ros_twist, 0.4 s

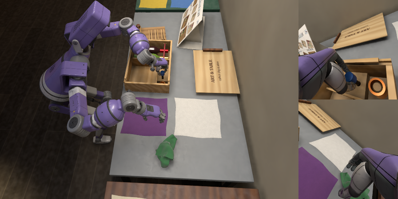R 488 -470 183, 0 0 -100, 100 0 0, 60, tips 15 9 124, 21 84 125, 4 84 125, -12 85 122. L 593 -87 94, 5 1 -100, -91 -42 -5, 12, tips 15 -27 124, 16 -63 125, 7 -45 63, -10 -43 55. Base. Camera 451 -1043 1202, 2 56 -83, 99 -10 -4

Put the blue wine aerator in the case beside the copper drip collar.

right_twist: {linear: {x: 0.000, y: 0.000, z: 0.000}, angular: {x: 0.00, y: 0.00, z: 0.00}}
right_gripper: {position: 0.060}
right_thumb: {thumb_x: 0.000, thumb_y: 0.000, thumb_z: 0.000}
right_index: {index_x: 0.000, index_y: 0.000, index_z: 0.000}
right_middle: {middle_x: 0.000, middle_y: 0.000, middle_z: 0.000}
right_ring: {ring_x: 0.000, ring_y: 0.000, ring_z: 0.000}
left_twist: {linear: {x: 0.002, y: 0.001, z: -0.027}, angular: {x: 0.00, y: 0.00, z: 0.00}}
left_gripper: {position: 0.000}
left_thumb: {thumb_x: 0.000, thumb_y: 0.000, thumb_z: 0.000}
left_index: {index_x: 0.000, index_y: 0.000, index_z: 0.000}
left_middle: {middle_x: 0.000, middle_y: 0.000, middle_z: 0.000}
left_ring: {ring_x: 0.000, ring_y: 0.000, ring_z: 0.000}
cmd_vel: {linear: {x: 0.000, y: 0.000}, angular: {z: 0.000}}
